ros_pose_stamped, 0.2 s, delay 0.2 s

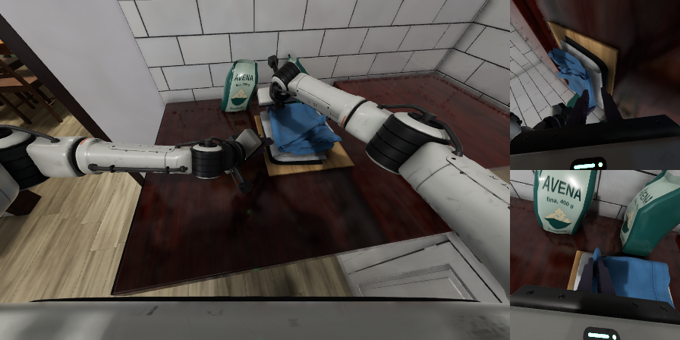R 779 -64 928, 67 7 -74, 17 -98 5, 10. L 555 -33 934, 71 -50 -50, -10 63 -77, 30. Base. Head 0 52. Camera 145 0 1320, 62 0 -78, 0 -100 0
right_pose: {position: {x: 0.7789, y: -0.0643, z: 0.9282}, orientation: {x: -0.929, y: -0.088, z: -0.359, w: 0.005}}
right_gripper: {position: 0.0095}
left_pose: {position: {x: 0.5553, y: -0.0332, z: 0.9337}, orientation: {x: -0.208, y: 0.841, z: -0.376, w: 0.328}}
left_gripper: {position: 0.0298}
base: {forward: 0.0000, left: 0.0000, turn_left: 0.000}
head: {pan: 0.000, tilt: 0.900}

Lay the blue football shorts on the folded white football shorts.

right_pose: {position: {x: 0.7775, y: -0.0597, z: 0.9241}, orientation: {x: -0.916, y: -0.119, z: -0.377, w: -0.065}}
right_gripper: {position: 0.0005}
left_pose: {position: {x: 0.5040, y: 0.0055, z: 0.9540}, orientation: {x: -0.195, y: 0.857, z: -0.363, w: 0.309}}
left_gripper: {position: 0.0371}
base: {forward: -0.0002, left: 0.0000, turn_left: 0.000}
head: {pan: 0.002, tilt: 0.900}
